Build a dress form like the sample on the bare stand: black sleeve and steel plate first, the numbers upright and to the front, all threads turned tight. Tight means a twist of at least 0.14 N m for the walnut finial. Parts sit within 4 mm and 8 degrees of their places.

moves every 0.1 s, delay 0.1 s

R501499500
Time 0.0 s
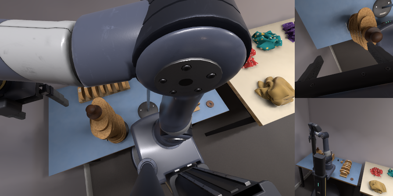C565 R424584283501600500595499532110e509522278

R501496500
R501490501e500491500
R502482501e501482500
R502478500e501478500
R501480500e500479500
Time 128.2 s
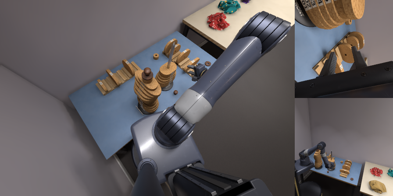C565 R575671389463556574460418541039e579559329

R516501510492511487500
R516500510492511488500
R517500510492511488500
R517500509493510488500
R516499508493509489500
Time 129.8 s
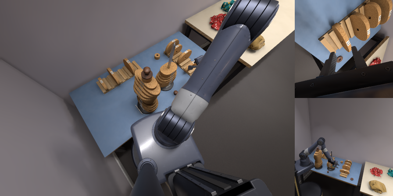C565 R590672397507577563453447571039e564549331

B487465548
B485458556
B484453563
B483448569
B482445573
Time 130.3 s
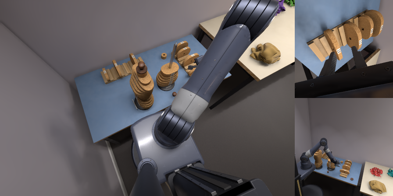C565 R589672397507577563453447571039e563549331

B481443576
B480442579
B480440581
B481440580
B481440580
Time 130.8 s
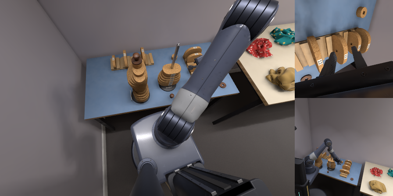C565 R589672397507577563453447571039e563549331

B481443576
B482446572
B484451566
B485456561
B486461553
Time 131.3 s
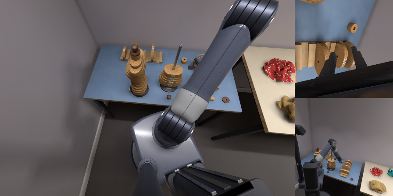C565 R589672397507577563453447571039e563549331

B488467544
B490474535
B493481526
B496489516
hold
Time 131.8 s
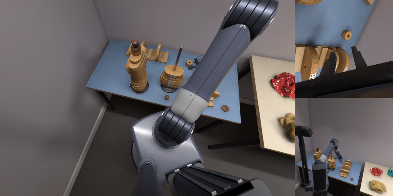C565 R589672397507577563453447571039e563549332

hold
R500500500 B500500500
R504501502498503499500
R508503504496507497500
R512504507494511495500
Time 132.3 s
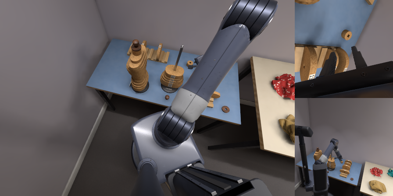C565 R591672398510578561455449573039e564550332

R515505508493513494500
R515505508492514494500
R515507507491514493500
R515506507492514492500
R516506507493515492500
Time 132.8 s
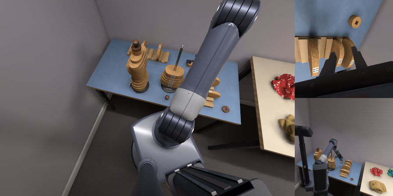C565 R599676402532584544470465589039e559553338

R516506507493515493500
R515506506493515494500
R516505508492516495500
R517505509491516497500
R517506509491515499500
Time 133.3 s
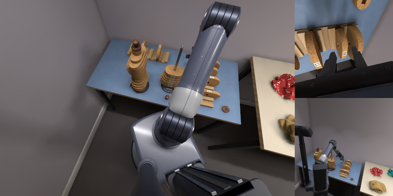C565 R608679406551584520494480598039e556561347

R517507508491515500500
R517510506491514502500
R517513504492513503500
R515515501493510502500
R511515499495507501500
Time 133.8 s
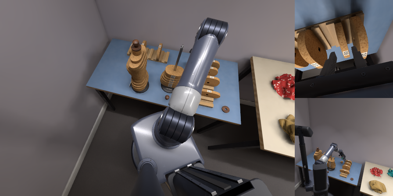C565 R617685409550586492520497598039e560578355

R506509498498504501500
hold
hold
hold
R505508498
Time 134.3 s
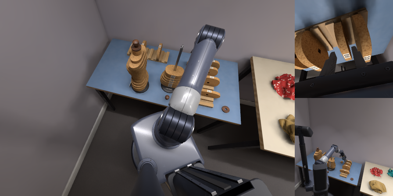C565 R619689409548587487525501597039e562585357

R510516497500500499500
R511517497
R508513497
R504507498
hold
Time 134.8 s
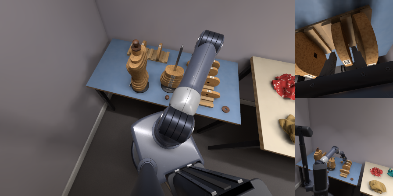C565 R623696408549586487525501597039e564591357

hold
R500499499500500500461
R500499499
hold
hold
hold
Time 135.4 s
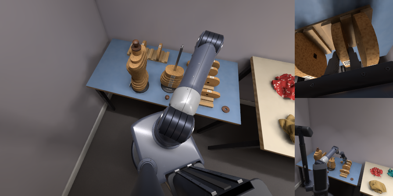C565 R623696408549586487525501597022e565592357

hold
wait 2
R499487499
R499475499501500500500
R495465498506501498500
R489458497511502497500
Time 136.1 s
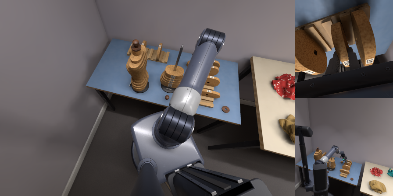C565 R623691408549586487525500597021e564588356

R483453497513502496500
R479451496513503496500
R476450496512503497500
R475450496512502497500
R475451496512502497500
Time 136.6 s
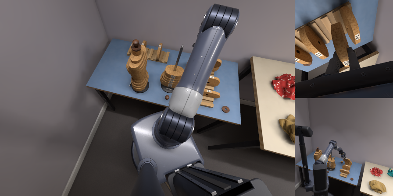C565 R613664407555583506528474592021e554556344

R474451497513502496500
R473452497513502496500
R472451496513502497500
R472453495512501497500
R471452495513501496500
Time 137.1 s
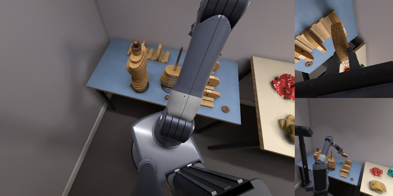C565 R600640406560576522529453583021e544540332

R470454494513502496500
R469455492513501496500
R467459489514501496500
R465462486515501496500
R463466482515500495500
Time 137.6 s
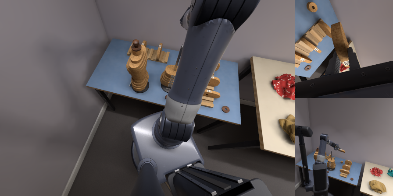C565 R583616402567564539526431568021e532528312

R461471479516500494500
R459478476517500494500
R459484474517499494500
R461491473517499494500
R463496474517499494500
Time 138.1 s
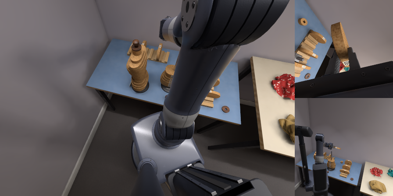C565 R561601390572541556517412544021e524522294

R467503476517498494500
R471509478517498493500
R477514483517498494500
R483518489516498494500
R491518494512498495500
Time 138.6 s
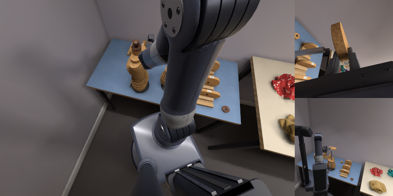C565 R543603378573513568505401513021e517523299

R496515497508499497500
R500508498
hold
R501500500501500500500
hold
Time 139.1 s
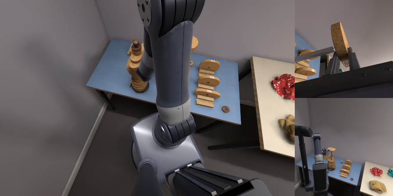C565 R540609376572500570500400500021e509529312

hold
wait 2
R502500499
R502500500
R502500500
hold
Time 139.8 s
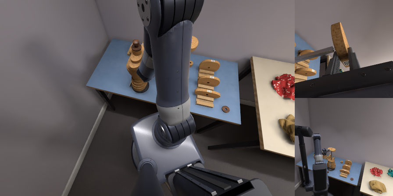C565 R541610377571499570500400499021e509529313

hold
hold
R500507500
R500515499499500500500
R500516500
R501512500
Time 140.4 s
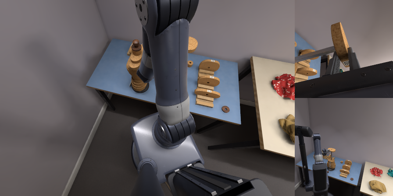C565 R541613377571500570500400500021e507531316

R501509500
R501509499
hold
hold
hold
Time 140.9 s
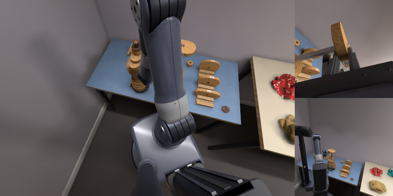C565 R541618377571500570500400500021e505535322

R500510499
R500522499
R500534499
R500540499
R501545499
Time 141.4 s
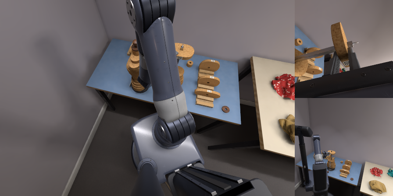C565 R541627377571500570500400500021e500542331

R501546499
R501545499
R501541499
R501534499
R501527499
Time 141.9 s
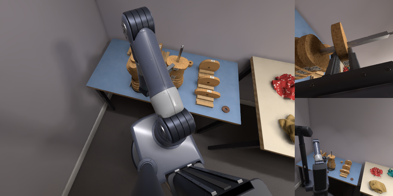C565 R541651376571500570499400500021e492568350

R501520499
R501516499500500500510
R501508499500500500505
hold
hold
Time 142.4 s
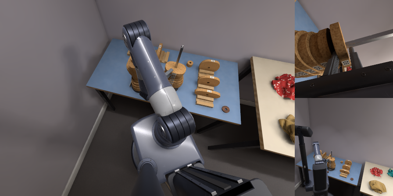C565 R541661376571500570499400500026e490580354

hold
hold
R493500492
R485500484500500501513
R482499480499500504500
R485499482497501508500
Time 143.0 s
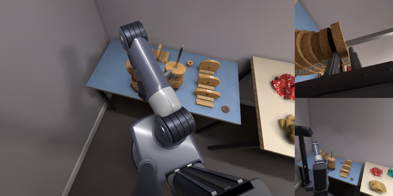C565 R538661374571500570500400500029e485580352

R490492488496501512500
R496487493495501516500
R502482497494501518500
R505479500495501518500
R506477505495501518500
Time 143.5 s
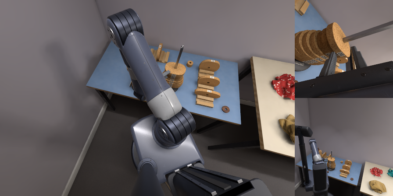C565 R534656368569522568524403507039e485560340

R505478509495501518500
R503480514496502518500
R499484519496503518500
R495489528496504519500
R492495535497504519500
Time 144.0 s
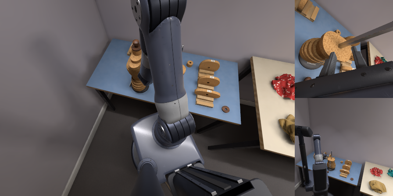C565 R535645374560550563555417513039e507534321

R496502541497504518500
R502507546497506517500
R508513547497507516500
R510517548498507516500
R509520548499507515500
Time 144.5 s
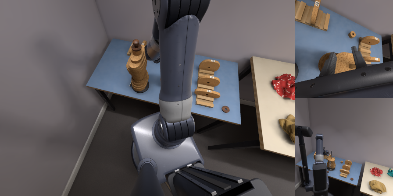C565 R535647397546571554580441510039e516533323

R506523548500508513500
R502526548500508512500
R498527546501508512500
R494528544502508512500
R490530542502509512500
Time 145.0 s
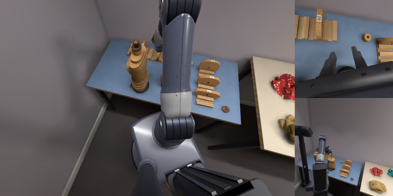C565 R537660423534581548593462497039e521547341

R484532541502509513500
R481533539502509514500
R482532534502509514500
R484531529502508514500
R489526521502507512500
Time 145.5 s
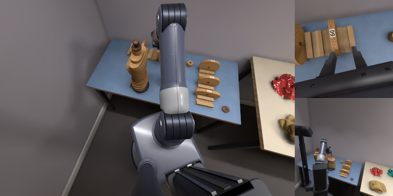C565 R529679447520586546597489479039e520572359

R494519513502505508500
R497510505501502504500
hold
hold
R500500498
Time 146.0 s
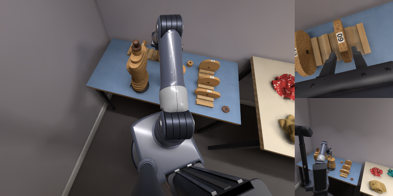C565 R526685453514587547596499473039e521578361

hold
R500500498
R499500498
hold
hold
hold
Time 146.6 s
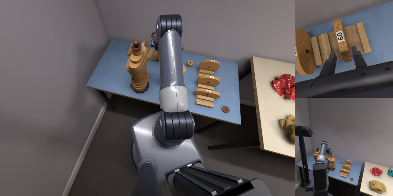C565 R526686452514587547596499473039e521577361

R502508504
R503517509
R504518510
R503513508
R502506504
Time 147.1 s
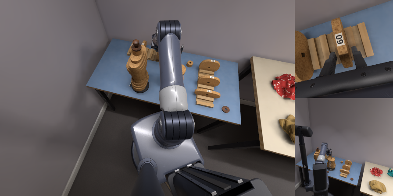C565 R527692456514587547596499473039e521584364

hold
R500499499
R500499499500500501461
hold
hold
hold
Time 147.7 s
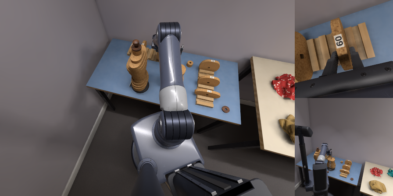C565 R527693456513587547596500473026e522587365

hold
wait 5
R500498500
hold
hold
hold
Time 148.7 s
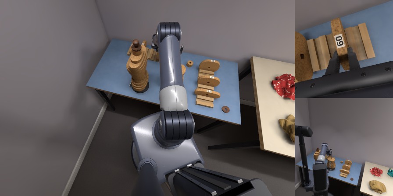C565 R527693457513587547596500473021e522587365

R500488499
R501476499501499499500
R504468498502495495500
R508467496503491492500
R514460493505488490500
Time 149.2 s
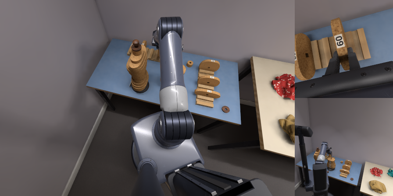C565 R529683456515586549597495478021e522580362

R519456490505487489500
R523453488505486489500
R525453486505487489500
R526453485505487489500
R526453484506487489500
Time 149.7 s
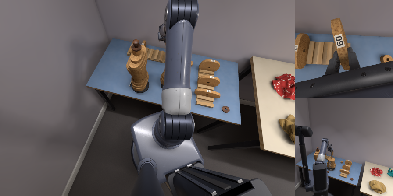C565 R539659450518577561597477501021e526560352

R526454482506488490500
R525455481506489490500
R526454479507488488500
R524456477508488488500
R522457474508489488500
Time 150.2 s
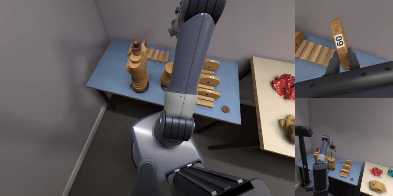C565 R553635440517565574587456520021e533542336

R520459473508490488500
R518461471509490487500
R514465468509490487500
R511469466510490487500
R508472465510490488500
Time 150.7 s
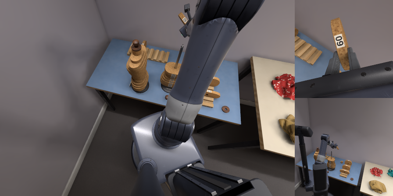C565 R562614424514549586569433526021e536529316

R505478463510491488500
R501482461510491487500
R498486460510490488500
R495490460510490488500
R492494460510490488500
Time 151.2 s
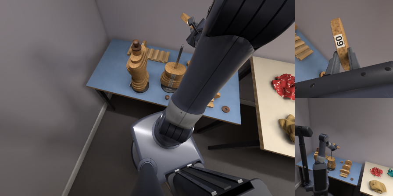C565 R563604404506529595547415523021e535523299

R490496460510490488500
R489499462509489488500
R488502463509489488500
R488505465510489488500
R488508468510490488500
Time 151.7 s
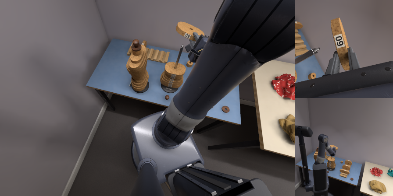C565 R557603383492512599522403514021e536522292

R489511473509490488500
R491513480508490490500
R494513488507492492500
R496511495505495494500
R498506498
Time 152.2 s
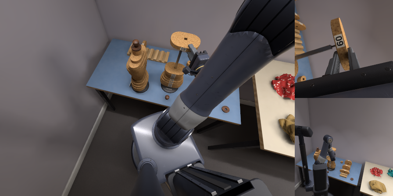C565 R552609371477501597502400501021e549526299

R500502499501499499500
hold
hold
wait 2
R500500501
hold
